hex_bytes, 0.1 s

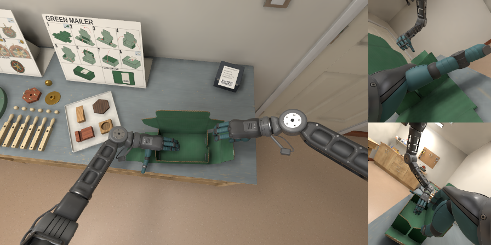R 147 636 183, -40 92 1, -92 -40 3, 49, tips 15 16 124, 21 80 125, 4 80 125, -13 81 122. L -82 813 185, 47 88 1, -88 47 7, 89, tips 122 -3 32, 17 -106 124, 5 -108 125, -12 -102 121. Base. Head 0 69. Camera 1618, 0 93 36, 100 0 0

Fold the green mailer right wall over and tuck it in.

8206E97C683180380377A8008008008008008008008008008008008008008008008008008003B5800800800800800800800800800800800800800800800800800
